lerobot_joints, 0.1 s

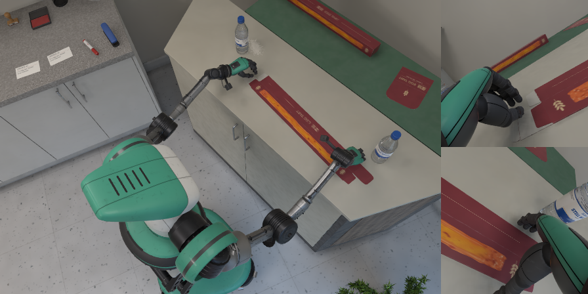R joints 57 13 -15 54 16 -74 11, 685 -259 21, -10 2 -99, 99 -11 -10, 96, tips 15 -22 118, 21 115 119, 4 117 119, -13 117 116, -28 113 96. L joints 46 26 -11 51 72 -33 -41, 735 327 28, 51 -25 -82, -83 12 -55, 6, tips 15 -36 125, 21 -57 126, 4 -58 126, -12 -58 122, -28 -60 109. Torso joints 314. Base. Camera 21 -415 1413, 22 37 -90, 74 -67 -9
{"right_j1.pos": 57.5, "right_j2.pos": 13.2, "right_j3.pos": -15.3, "right_j4.pos": 53.6, "right_j5.pos": 15.8, "right_j6.pos": -74.3, "right_j7.pos": 10.7, "right_grip.pos": 100, "right_thumb_x.pos": 15.2, "right_thumb_y.pos": -22.4, "right_thumb_z.pos": 117.7, "right_index_x.pos": 21.0, "right_index_y.pos": 115.4, "right_index_z.pos": 118.6, "right_middle_x.pos": 3.9, "right_middle_y.pos": 116.7, "right_middle_z.pos": 119.5, "right_ring_x.pos": -12.5, "right_ring_y.pos": 116.6, "right_ring_z.pos": 115.8, "right_little_x.pos": -28.4, "right_little_y.pos": 113.5, "right_little_z.pos": 95.6, "left_j1.pos": 46.1, "left_j2.pos": 25.8, "left_j3.pos": -10.7, "left_j4.pos": 51.4, "left_j5.pos": 72.2, "left_j6.pos": -33.3, "left_j7.pos": -40.8, "left_grip.pos": 6, "left_thumb_x.pos": 15.4, "left_thumb_y.pos": -36.3, "left_thumb_z.pos": 124.6, "left_index_x.pos": 21.0, "left_index_y.pos": -57.2, "left_index_z.pos": 126.0, "left_middle_x.pos": 4.1, "left_middle_y.pos": -57.9, "left_middle_z.pos": 125.6, "left_ring_x.pos": -12.5, "left_ring_y.pos": -58.0, "left_ring_z.pos": 121.8, "left_little_x.pos": -27.8, "left_little_y.pos": -60.4, "left_little_z.pos": 109.5, "t1.pos": 314.2, "forward.pos": 0.0, "left.pos": 0.0, "turn_left.pos": 0.0}

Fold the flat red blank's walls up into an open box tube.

{"right_j1.pos": 54.6, "right_j2.pos": 13.8, "right_j3.pos": -15.1, "right_j4.pos": 57.4, "right_j5.pos": 15.5, "right_j6.pos": -75.1, "right_j7.pos": 11.9, "right_grip.pos": 100, "right_thumb_x.pos": 16.0, "right_thumb_y.pos": -22.0, "right_thumb_z.pos": 117.9, "right_index_x.pos": 21.0, "right_index_y.pos": 115.4, "right_index_z.pos": 118.7, "right_middle_x.pos": 3.9, "right_middle_y.pos": 116.7, "right_middle_z.pos": 119.5, "right_ring_x.pos": -12.6, "right_ring_y.pos": 116.6, "right_ring_z.pos": 115.9, "right_little_x.pos": -28.6, "right_little_y.pos": 114.4, "right_little_z.pos": 94.9, "left_j1.pos": 45.8, "left_j2.pos": 25.0, "left_j3.pos": -10.1, "left_j4.pos": 49.8, "left_j5.pos": 73.9, "left_j6.pos": -32.5, "left_j7.pos": -43.9, "left_grip.pos": 6, "left_thumb_x.pos": 15.2, "left_thumb_y.pos": -36.4, "left_thumb_z.pos": 124.7, "left_index_x.pos": 21.0, "left_index_y.pos": -57.1, "left_index_z.pos": 126.0, "left_middle_x.pos": 4.1, "left_middle_y.pos": -57.8, "left_middle_z.pos": 125.6, "left_ring_x.pos": -12.5, "left_ring_y.pos": -58.0, "left_ring_z.pos": 121.8, "left_little_x.pos": -27.7, "left_little_y.pos": -60.3, "left_little_z.pos": 109.5, "t1.pos": 314.2, "forward.pos": -0.1, "left.pos": 0.2, "turn_left.pos": 0.0}
